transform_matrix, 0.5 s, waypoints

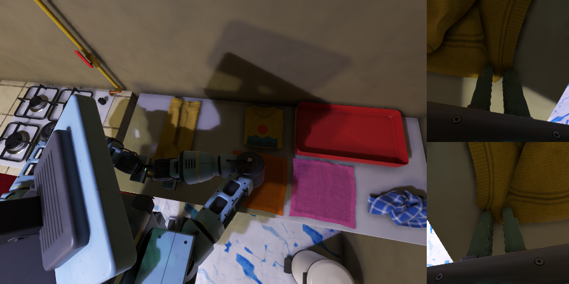R 311 -105 16, 1 1 -100, 100 -4 1, 14. L 317 36 16, 1 0 -100, -100 4 -1, 15. Base. Camera 197 -385 898, 33 16 -93, 16 -98 -11
right matrix: 0.038 0.999 0.011 0.311 0.999 -0.039 0.011 -0.105 0.012 0.011 -1.000 0.016; gripper: 0.014
left matrix: -0.038 -0.999 0.006 0.317 -0.999 0.038 0.000 0.036 -0.001 -0.006 -1.000 0.016; gripper: 0.015
base: 0.000 0.000 0.000

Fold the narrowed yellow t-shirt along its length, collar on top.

right matrix: 0.038 0.999 0.005 0.311 0.999 -0.038 0.012 -0.105 0.012 0.004 -1.000 0.013; gripper: 0.009
left matrix: -0.038 -0.999 -0.002 0.316 -0.999 0.038 0.005 0.036 -0.005 0.002 -1.000 0.013; gripper: 0.007
